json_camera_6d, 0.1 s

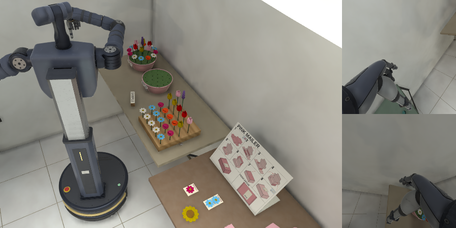R -671 -558 1833, -7 71 70, -14 -70 70, 96, tips 15 -12 123, 21 106 124, 4 106 125, -13 107 122, -28 104 102. L -1078 -410 1618, -7 71 70, 14 70 -70, 72, tips 15 12 123, 15 -106 124, 6 -44 75, -10 -40 66, -21 -39 60. Base. Camera 1321, 7 -71 -70
{"right": {"position": [-0.671, -0.558, 1.833], "rotation": [-0.988, 0.054, -0.147, -0.142, -0.704, 0.696], "gripper": 0.096, "thumb": [0.015, -0.012, 0.123], "index": [0.021, 0.106, 0.124], "middle": [0.004, 0.106, 0.125], "ring": [-0.013, 0.107, 0.122], "little": [-0.028, 0.104, 0.102]}, "left": {"position": [-1.078, -0.410, 1.618], "rotation": [0.988, -0.053, 0.146, 0.141, 0.704, -0.696], "gripper": 0.072, "thumb": [0.015, 0.012, 0.123], "index": [0.015, -0.106, 0.124], "middle": [0.006, -0.044, 0.075], "ring": [-0.010, -0.040, 0.066], "little": [-0.021, -0.039, 0.060]}, "base": [0.000, 0.000, 0.000]}

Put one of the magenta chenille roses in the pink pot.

{"right": {"position": [-0.669, -0.559, 1.835], "rotation": [-0.988, 0.053, -0.148, -0.142, -0.703, 0.697], "gripper": 0.096, "thumb": [0.015, -0.012, 0.123], "index": [0.021, 0.106, 0.124], "middle": [0.004, 0.106, 0.125], "ring": [-0.013, 0.107, 0.122], "little": [-0.028, 0.104, 0.102]}, "left": {"position": [-1.077, -0.412, 1.620], "rotation": [0.988, -0.052, 0.147, 0.141, 0.703, -0.697], "gripper": 0.072, "thumb": [0.015, 0.012, 0.123], "index": [0.016, -0.106, 0.124], "middle": [0.006, -0.044, 0.075], "ring": [-0.010, -0.040, 0.066], "little": [-0.021, -0.039, 0.060]}, "base": [0.000, 0.000, -0.047]}
